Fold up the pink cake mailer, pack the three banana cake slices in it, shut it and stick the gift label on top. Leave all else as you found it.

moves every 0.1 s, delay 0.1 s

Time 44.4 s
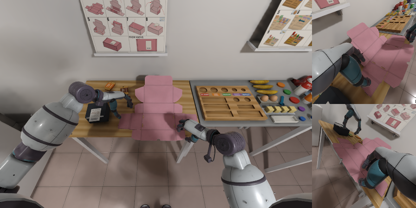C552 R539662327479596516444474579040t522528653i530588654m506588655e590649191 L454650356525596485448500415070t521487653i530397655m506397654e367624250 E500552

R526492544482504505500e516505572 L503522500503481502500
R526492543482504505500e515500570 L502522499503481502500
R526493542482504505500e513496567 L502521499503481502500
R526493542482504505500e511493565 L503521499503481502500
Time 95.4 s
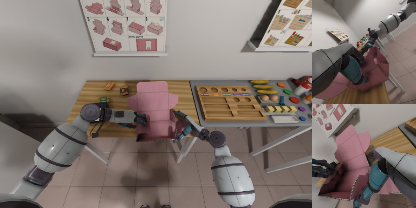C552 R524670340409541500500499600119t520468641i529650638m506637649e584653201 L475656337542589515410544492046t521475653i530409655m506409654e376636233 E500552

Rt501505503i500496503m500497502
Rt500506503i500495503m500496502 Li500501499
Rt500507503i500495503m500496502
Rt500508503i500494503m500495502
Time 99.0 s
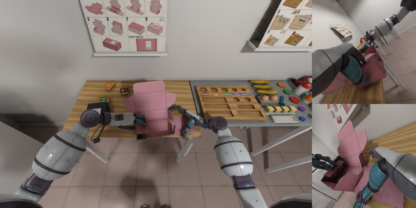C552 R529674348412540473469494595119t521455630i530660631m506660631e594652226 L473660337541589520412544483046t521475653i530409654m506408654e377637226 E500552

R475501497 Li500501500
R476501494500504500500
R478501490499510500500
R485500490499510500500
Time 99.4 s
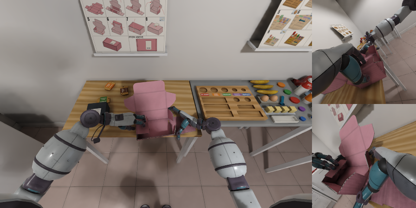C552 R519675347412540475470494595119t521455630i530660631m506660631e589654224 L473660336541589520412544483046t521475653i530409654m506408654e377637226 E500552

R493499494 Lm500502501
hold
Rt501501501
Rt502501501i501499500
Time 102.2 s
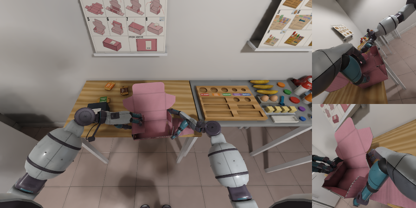C552 R518671344411541482480500598119t521473644i529645642m506631653e588654217 L469657337540589520412543483045t522475653i530410655m506410654e374634226 E500552

Rt500506502i500495503m500494502
Rt500508503i500494503m500493501
Rt500508503i500495503m500493501 Li499501499
Rt499507503i500495503m500493501
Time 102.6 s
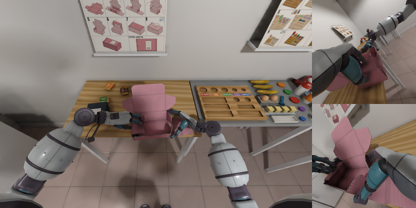C552 R518671344411541482480500598119t522479646i529639646m506627655e589654217 L469656336540589520412543483045t522475653i530410655m506410654e373634226 E500552

Rt499507502i500495502m500492500 Li499500500
Rt499508502i500495502m500492500
Rt499508502m500491500
Rt498505501i500496502m500493500 Li501500500
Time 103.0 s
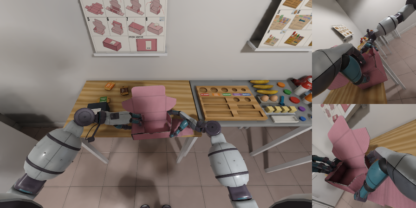C552 R518671344411541481480500598119t522484648i529633649m506624655e589654217 L469656336540589520412543483045t521475653i529410654m506410654e373634226 E500552

Rt498502500i500498501m500495500
Rt498499500i501500501
R499500500m500494500 L502501501
R498499498t499501500 L505502503
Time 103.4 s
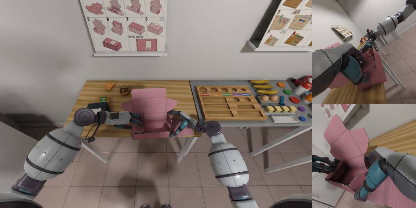C552 R518671344411541481480500598119t521485649i529630651m506623655e589654217 L469656336540589520412543483045t521475653i530409654m506410654e373634226 E500552

R498498497t500502501 L505502504
Ri500499501
L502502501
Lt500497499
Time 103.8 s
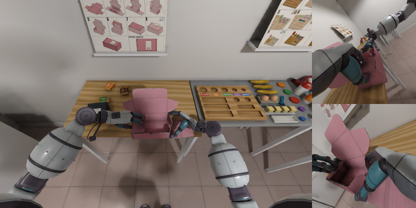C552 R518670344411541482480500598119t520483649i530631651m506621654e589654216 L470657337540590520411543483047t521477653i530409654m506410654e374635227 E500552

Rt502505501m500497500
R498501498501501501500t502501501i500502499m500501499 Lt500496500i499500501
R498501496501502501500t503490497i500513492m500516493
R497502495t508478488i500522486m500527487 Lt501495500
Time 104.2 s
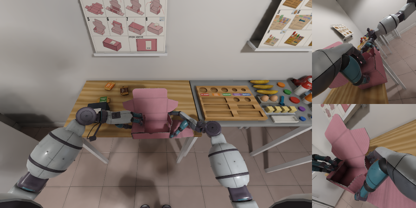C552 R518670344411541482480499598119t520483649i530631652m505621654e588654216 L470657337540590520411543483047t521477653i530409655m506410654e374635227 E500552

R496502496501502500500t506478484i500522484m500529484
R496503497501502501500t499485484i500515488 Li500501499
R496502497t495496493m500512491
R497502497500501501500t495499498
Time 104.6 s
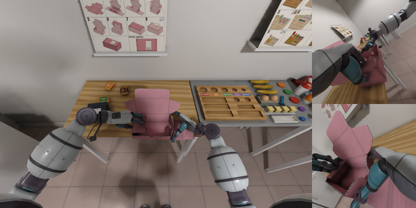C552 R517671342410540485483498598119t526458633i530655635m506652638e587654212 L470657337540590520411543483044t521474653i529409655m506410654e374635227 E500552

R498501498500501500500 Lt501499500
Li501501500
hold
Lt501500500i501502500
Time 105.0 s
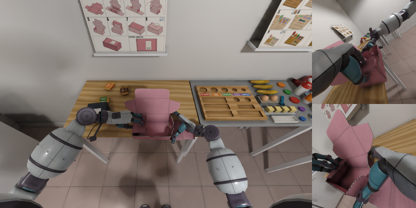C552 R516672341409540486484498599119t521457632i530658633m505659633e586654211 L470657337540589520412543483044t521473653i530409655m506410654e374635227 E500552

R499501499500501500500 Li500502500
R498501498 L501501500
R497501498500501501500
R496501499501501501500
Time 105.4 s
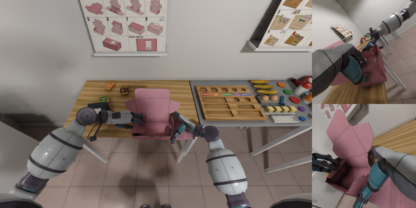C552 R516672341409540487485498599119t521457632i530658633m505659633e585654210 L470657337540589520412543483044t522474653i530410655m506410654e374635227 E500552

Lt500500501
R499501499500501500500
Rt500501500 Lt500501500
hold
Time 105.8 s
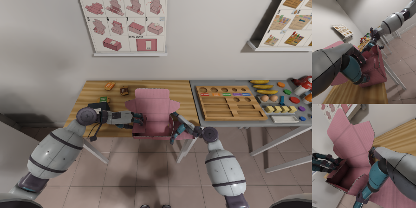C552 R515672341409539488486497599119t521457631i530658633m505659633e584655209 L470657337540589520412543483045t522474654i530410655m506410654e375635227 E500552

Rt501501500
hold
R500500501 Li499500500
hold
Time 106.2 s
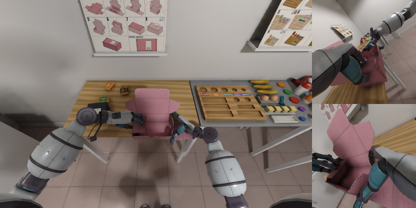C552 R515672340409539488486498599119t521458632i530658633m505659633e584654209 L470657337540589520412543483045t522475653i530410655m506410654e375635227 E500552

hold
Lt500499500
Li501499500
hold
R499500497500502500500t502499500
R498501490501505500500t502499499
R495501486501508500500
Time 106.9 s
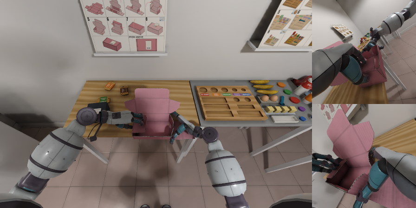C552 R515672340409539489487497599119t521458632i530658633m505659633e584655208 L470657337540589520412543483046t522475653i530409655m506410654e374635227 E500552

R492501488500511500500e486498470 Lt500499500
R493500494499510500500e492498479
R496501498t500499500e498498490
hold
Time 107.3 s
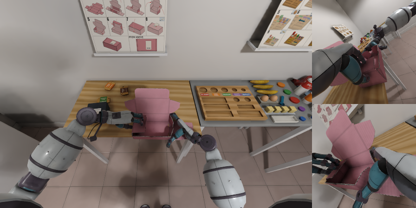C552 R512673337408539501499497600119t522458631i530658633m505659633e580654198 L470657337540589520412543483046t521475653i530409655m506410654e375635227 E500552

L501500501i500501499
Rt500501500
hold
R500500499t500500499i500497502m500498502 Lt501498499i499501500
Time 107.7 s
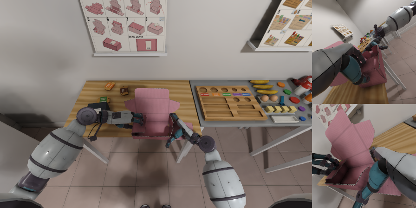C552 R512673337408539501501497600119t522457631i530658633m505659633e579654197 L470657337540590519412543483046t521476653i530409654m506410654e374635227 E500552

R501499500500501500500t500499499i500499501m500495505
R502498500500502500500m500492508 Lt501497499i500501501
R503497501m500490509 Li500501501
R504497502499501499500m500489509
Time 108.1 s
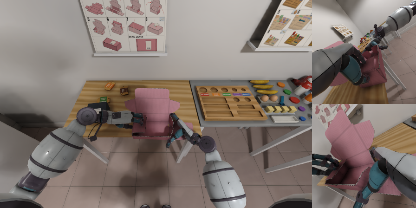C552 R512672337408539502502498600119t521456630i530657633m505654638e579654197 L470657337540589520412543483046t521475653i529409654m506410654e375635227 E500552

R505497504m500489508 Lt501498500
R505497505499500499500m500489507
R505498504t500503502i500497502m500499500
R505498503t500509506i500492504m500499498
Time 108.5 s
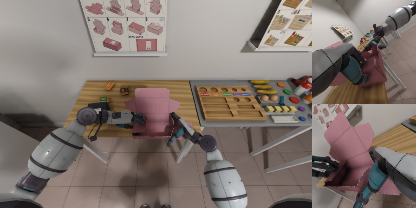C552 R514671338408540503502499600119t521456630i530657633m506640649e580654198 L471657337540589520412543483044t522474653i529409655m506410654e375635227 E500552

R504498502499500500500t500515511i499487507m500497499 Lt500500501
R503497502499500499500t501516511i499488506m500494501 Li501502499
Rt501515508i500489506m500490503 Lt499501500
Rt500510505i500491505m500490503
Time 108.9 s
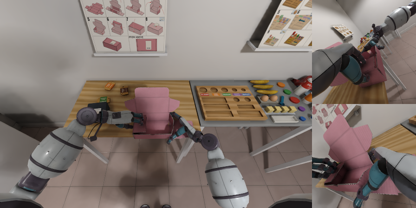C552 R516671339409540502502500600119t521469640i529646640m505638648e582653199 L471657337540589520412543483044t522474653i530409655m506410654e375635227 E500552

Rt499507502i500493504m500490503 Lt500501500i500501500
Rt499508504i500491505m501490504 Lt500501500
Rt500510505i500492505m501491504
R499500499t500510504i501493505m501490504 Li499500500
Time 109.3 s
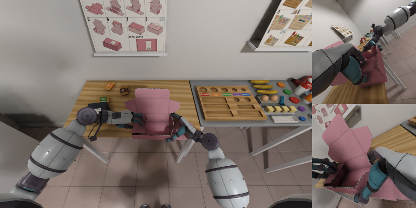C552 R516670339409541502503500600119t521480646i529636645m505628652e582653199 L470657337540589520412543483045t521475653i530411654m506410654e375635227 E500552

R499500498t499514503i500491505m500487502 Li499499500
R499500497t499515503i500490505m500485502 Lt500499500
Rt499513503m500483501 Lt500498500
R499500498t499516504i500490505m500476500
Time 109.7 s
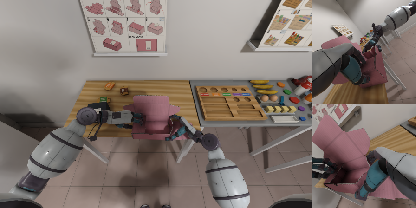C552 R516670339409541503503499600119t521487650i529628651m506627654e582653198 L470657337540590520411543483046t521476653i529410654m506410654e374635227 E500552

Ri500489505m500481500 Lt500497500i501499500
Ri500487505m500478500 Li501499501
Rt498519503i500483505
Rt498519503 Lt501496500
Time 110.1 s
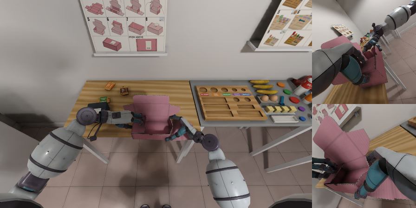C552 R516670338409541503503499600119t521486651i529633652m505626655e582653198 L470657337540590520411543483047t521477653i530409655m506410654e374635227 E500552

Rt499513502i501486504m501483500
Rt500508502i501491503m500488500 L501502500500501499500t501498500i500504500m500501501
Rt500503500i500497501m500496500 L500509501500505497500i500507499m500504500
Rt500501500i499500500m500499500 L498516503501509496500t501499500i500508499m500505500
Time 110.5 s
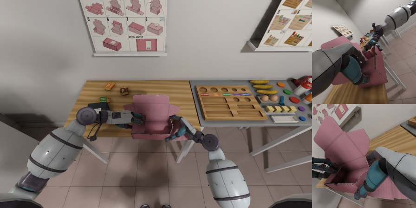C552 R516670338409540503502499600119t521485651i530633652m506627655e582653198 L470657337540589519411543483047t521477654i530409655m506410654e374635228 E500552

Rt499500500m499500500 L497521504501511495500m500505500
R499501500t501500500i501497501m501500500 L497520505500511496500t501493499i500503499m500501499
Rt501507502i501493502m500499500 L500514505498509504500t500492499
Rt501512503i501491503m500496500 L503508507497506514500t500492499i500502500m500500499
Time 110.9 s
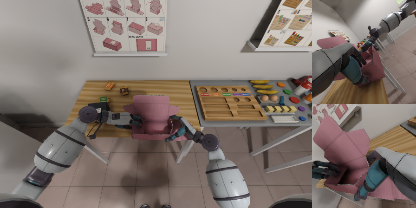C552 R516670338409541503503499600119t521483650i529635651m505628655e582653198 L470664338548587514413549496040t521476653i530416654m506415654e377636231 E500552

Rt500515504i500490504m500494501 L505505507496504519500m500501500
Rt500515504i500490504 L506506507495503520500i500503500
Rt500514503i500488504 L505507506495503518500
Rt500513503m500496500 L504508506496502517500t499495499i499503499m500501500
